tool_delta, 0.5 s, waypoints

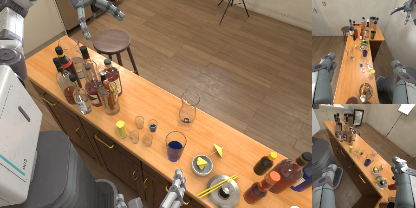R -14 522 156, -2 55 84, 93 -30 22, 126, tips 0 -75 146, 12 74 147, -12 74 147. L -179 461 692, 62 57 -54, -66 1 -75, 126, tips 0 75 145, 12 -74 147, -12 -74 147. Camera 970, 0 80 60, 100 0 0

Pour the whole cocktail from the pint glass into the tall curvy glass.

R487494527494501506482t500512500i500488500m500488500 L500500500
